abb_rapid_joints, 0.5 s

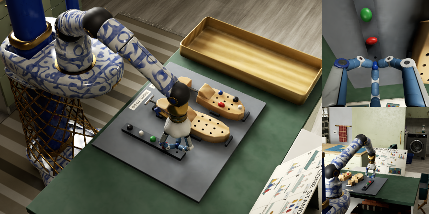R joints 30 49 28 81 -26 54 -46, 603 -121 57, 3 0 -100, 64 77 2, 13, tips 0 -15 132, 12 6 132, -12 7 132. Torso joints 536. Base. Camera 1097 -1032 1357, -36 58 -73, 84 54 1
MoveAbsJ [30.4,48.9,28.4,81.1,-25.9,54.4,-45.9], vmax, fine, tool0;
g_MoveTo 12.7;
Set_thumb [0.0,-15.2,132.0];
Set_index [12.3,6.4,132.3];
Set_middle [-12.3,6.6,132.1];
Set_torso [536.0];
Set_base [0.0,0.0,0.0];

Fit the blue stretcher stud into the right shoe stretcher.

MoveAbsJ [30.1,34.7,28.2,99.9,-28.0,33.8,-37.2], vmax, fine, tool0;
g_MoveTo 0.0;
Set_thumb [0.0,-14.0,131.1];
Set_index [9.3,5.2,130.3];
Set_middle [-9.3,5.2,130.3];
Set_base [-0.1,-0.2,0.0];
